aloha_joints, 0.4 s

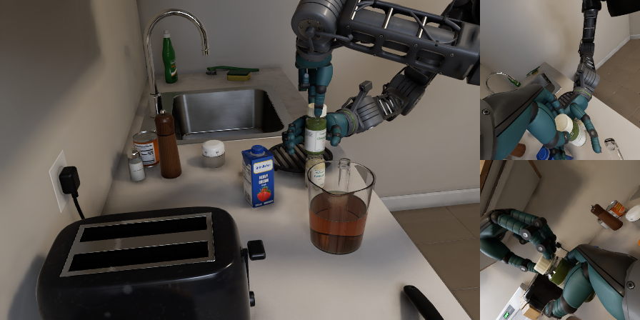R joints 35 -2 -50 79 -28 -22 142, 633 200 174, 33 94 0, 94 -33 0, 70, tips 15 4 124, 21 89 126, 4 89 125, -12 89 122. L joints 86 32 -70 61 114 -91 -69, 617 168 233, 0 -1 -100, 18 98 -1, 31, tips 15 -24 124, 24 -69 126, 7 -70 125, -10 -43 56. Torso joints 475. Camera 841 946 525, -7 -89 -45, -99 10 -5
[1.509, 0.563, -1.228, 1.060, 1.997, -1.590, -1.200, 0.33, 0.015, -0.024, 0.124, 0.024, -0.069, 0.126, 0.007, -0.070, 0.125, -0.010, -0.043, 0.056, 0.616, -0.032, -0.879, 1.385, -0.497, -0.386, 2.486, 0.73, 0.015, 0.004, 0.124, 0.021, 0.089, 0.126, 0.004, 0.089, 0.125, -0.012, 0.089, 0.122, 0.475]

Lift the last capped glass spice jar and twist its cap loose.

[1.510, 0.563, -1.228, 1.059, 1.998, -1.591, -1.200, 0.17, 0.017, -0.042, 0.119, 0.023, -0.059, 0.123, 0.007, -0.061, 0.122, -0.010, -0.043, 0.056, 0.648, -0.052, -0.901, 1.341, -0.535, -0.390, 2.545, 0.73, 0.015, 0.004, 0.125, 0.022, 0.089, 0.126, 0.004, 0.089, 0.125, -0.012, 0.090, 0.122, 0.475]
